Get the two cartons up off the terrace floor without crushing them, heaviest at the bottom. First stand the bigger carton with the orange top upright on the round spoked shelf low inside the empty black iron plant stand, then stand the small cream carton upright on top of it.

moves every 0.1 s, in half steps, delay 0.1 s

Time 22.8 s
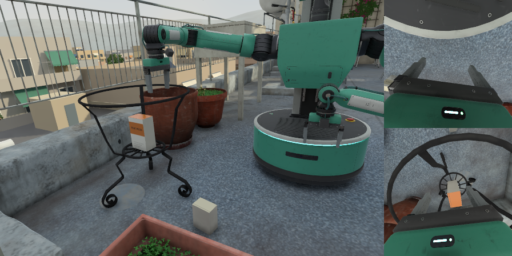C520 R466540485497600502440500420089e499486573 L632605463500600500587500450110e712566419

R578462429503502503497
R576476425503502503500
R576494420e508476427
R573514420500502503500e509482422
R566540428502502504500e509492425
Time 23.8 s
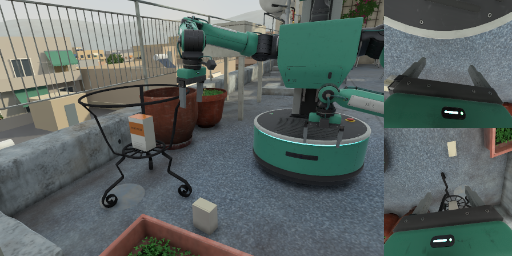C520 R499553449492599507437500422086e502480539 L632605463500600500587500450110e712566419

R519602467502502504500
R515604471502502504500
R512606476502502504500e511548445
R509608479502502504500e514546447
R508606481
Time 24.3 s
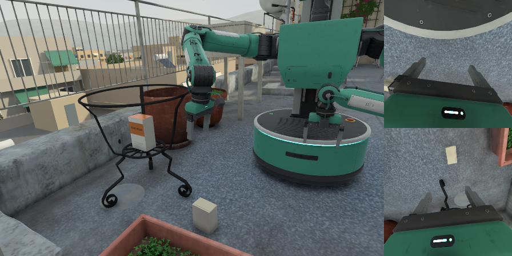C520 R503581441489599510436501423086e505490525 L632605463500600500587500450110e712566419

R507608482502502504500
R505608484
R504610485502502504500e525568451
R503608487e528564453
R503608487500500503500
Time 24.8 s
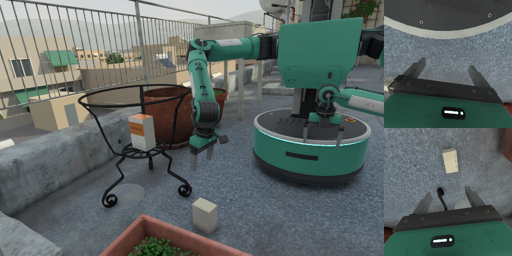C520 R505610437487598512435501424086e509506512 L632605463500600500587500450110e712566419

R500604490500500503500
R501600493500502503500
R502584494500502503500
R500568497e531554474
R500548497
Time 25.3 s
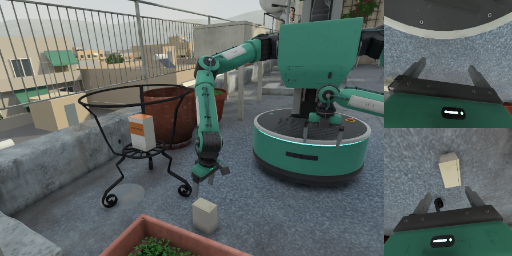C520 R505635434486598514434501425086e517525503 L632605463500600500587500450110e712566419

R501532498
R502514501
hold
R500496500
hold
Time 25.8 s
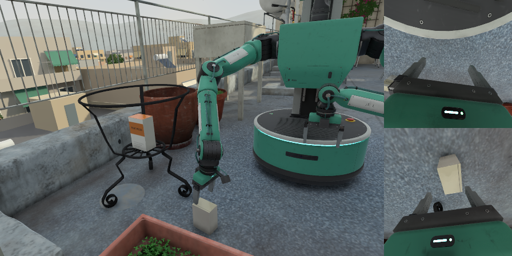C520 R505642434485598513434500425086e520530501 L632605463500600500587500450110e712566419

R501500498500500500497
R502506494500500500496
R503516487500498500500
R504534483500496500497
R504548483
R503556490500498500497
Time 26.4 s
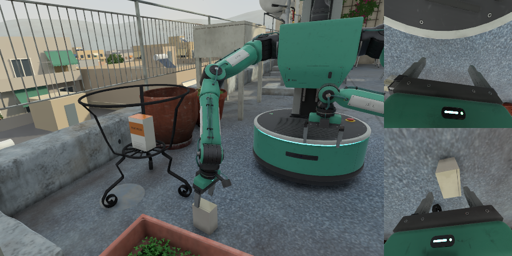C520 R506645432485598513435500424079e524535498 L632605463500600500587500450110e712566419

R501554496
R500542500499500502497
R499528502
R499512502499500502497
hold
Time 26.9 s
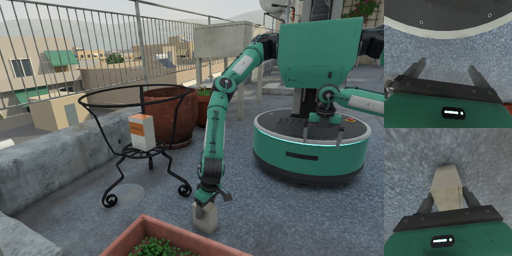C520 R506658430485598513435500424073e534547495 L632605463500600500587500450110e712566419

R501496498500500500497
hold
R502496501500500500497
hold
R500496500500500500497
